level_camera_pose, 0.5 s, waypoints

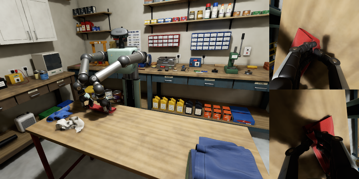R -451 596 1135, 13 95 29, 65 -30 70, 8, tips 0 -11 144, 23 10 146, 0 14 147, -23 11 146. L -261 593 1038, 12 95 29, -3 30 -95, 0, tips 0 7 145, 23 -2 146, 0 -10 148, -23 -4 146. Base. Camera 1463, -2 37 93, 100 5 0
R387649534513595529565470570008t500500500i500500500m500500500r500500500 L435648510512595529497530405000t500500500i500500500m500500500r500500500 B500500500

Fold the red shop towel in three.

R385648531513595528565471570028t500487501i500513501m500509500r500512501 L434647507512595528497529404012t500510500i500487501m500496498r500488501
